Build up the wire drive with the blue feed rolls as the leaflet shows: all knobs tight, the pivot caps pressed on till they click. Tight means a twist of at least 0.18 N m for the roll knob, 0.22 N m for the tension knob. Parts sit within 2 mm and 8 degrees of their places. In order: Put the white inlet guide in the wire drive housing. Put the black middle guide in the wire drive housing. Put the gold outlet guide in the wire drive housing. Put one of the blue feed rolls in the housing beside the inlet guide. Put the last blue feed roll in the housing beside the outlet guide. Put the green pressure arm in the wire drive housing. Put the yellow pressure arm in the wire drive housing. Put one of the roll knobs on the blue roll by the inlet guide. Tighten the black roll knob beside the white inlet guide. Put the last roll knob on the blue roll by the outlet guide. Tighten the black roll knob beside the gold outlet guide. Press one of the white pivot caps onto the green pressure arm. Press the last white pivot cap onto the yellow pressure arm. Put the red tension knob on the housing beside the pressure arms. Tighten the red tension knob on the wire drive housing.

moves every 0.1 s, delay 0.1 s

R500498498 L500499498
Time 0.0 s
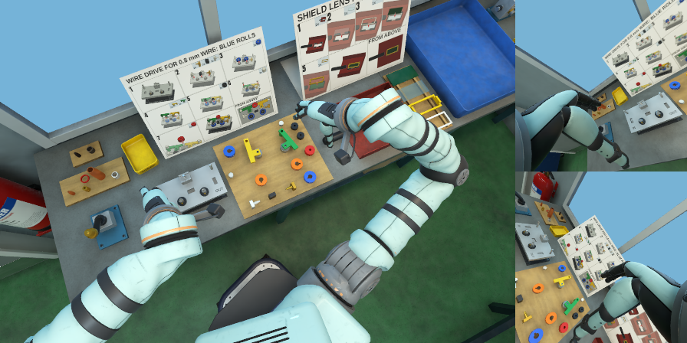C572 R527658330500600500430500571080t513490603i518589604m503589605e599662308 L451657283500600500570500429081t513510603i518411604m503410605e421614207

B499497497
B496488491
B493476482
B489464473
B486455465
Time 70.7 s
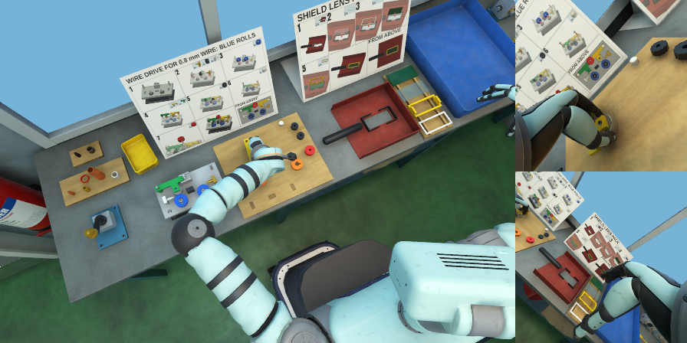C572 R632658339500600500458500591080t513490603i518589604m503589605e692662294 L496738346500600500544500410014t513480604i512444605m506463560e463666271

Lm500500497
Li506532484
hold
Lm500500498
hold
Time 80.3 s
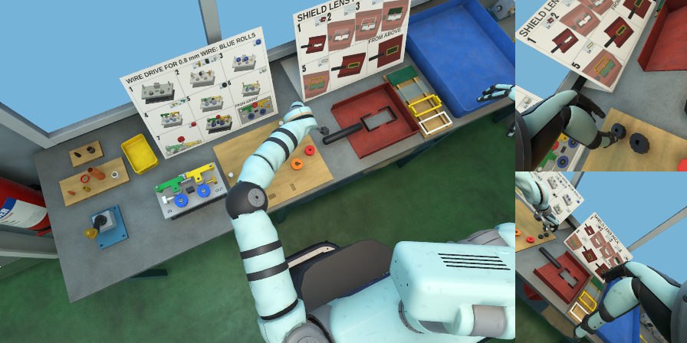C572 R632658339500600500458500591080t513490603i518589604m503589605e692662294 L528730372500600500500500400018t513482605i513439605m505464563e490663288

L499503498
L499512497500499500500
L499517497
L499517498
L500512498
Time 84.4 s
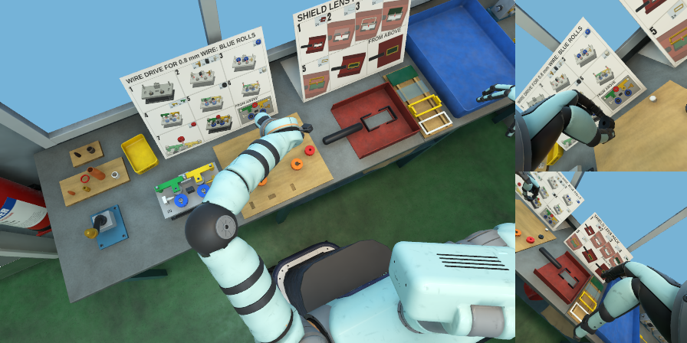C572 R632658339500600500458500591080t513490603i518589604m503589605e692662294 L499707349501600501559500419009t513476604i514445605m505463553e477636270

L450500460498469500500
L450500461499469500500t503484495
L450499460499469501500
L450499460499468501500
L451500461499468501500e486500483
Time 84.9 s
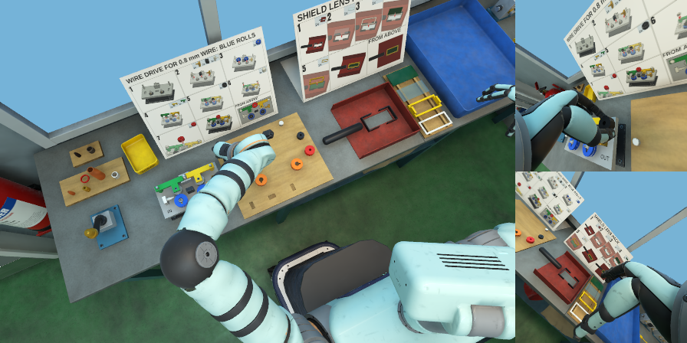C572 R632658339500600500458500591080t513490603i518589604m503589605e692662294 L472707328501600501594499465009t513476604i514445605m505463553e470628258

L451500461499469501500e483504482
L451501460499469500500e481508481
L451503461499470500500e483509483
L455507464499472501500e488507487
L470515475499481501500e490511496
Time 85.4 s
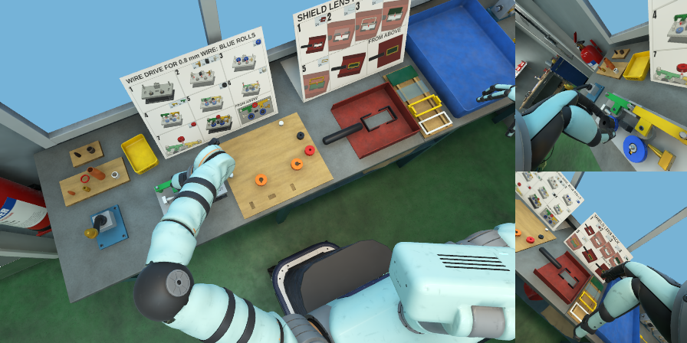C572 R632658339500600500458500591080t513490603i518589604m503589605e692662294 L446708308501600501598499521009t514476604i514445605m505463553e460630246

L485521487499490501500e489518502
L494515494
L498505498
hold
hold
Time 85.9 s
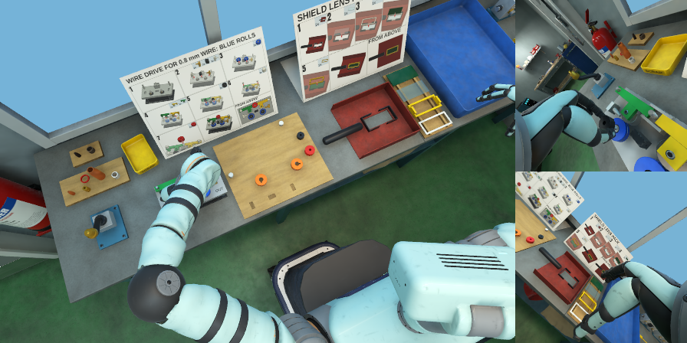C572 R631658339500600500458500591080t513490603i518589604m503589605e692662294 L440715303500600500594500534009t514476604i514445605m505463553e456635245

L500499498
hold
hold
L500500499
hold
hold
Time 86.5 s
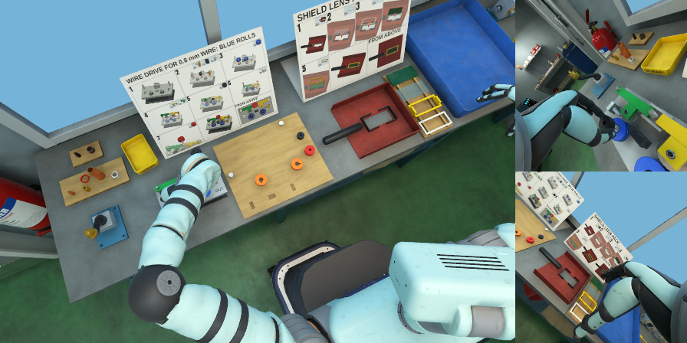C572 R632658339500600500458500591080t513490603i518589604m503589605e692662294 L440715303500600500594500534009t514476604i514445605m505463553e456635245

L500498499
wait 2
L500499499
L500501499
L500503499
L500505499
L500506499
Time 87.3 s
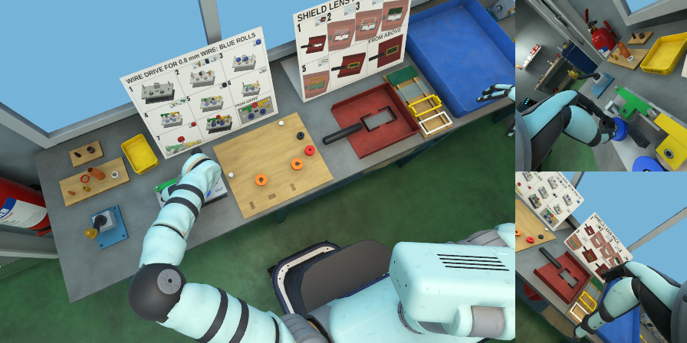C572 R632658339500600500458500591080t513490603i518589604m503589605e692662294 L440716303500600500594500534009t514476604i514445605m505463553e456636246

L500504499
hold
hold
L500499499500522500500
L500499499500544499500e475517459
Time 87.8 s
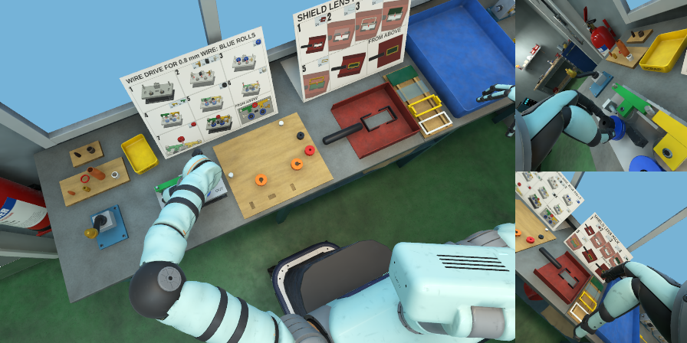C572 R632658339500600500458500591080t513490603i518589604m503589605e692662294 L440718303500600500594500534009t513476604i514444605m505463553e456637246

L500499499501552499500
L499499499501553500500
L500498499501553500500
L500498500501553499500
L501499500501552499500
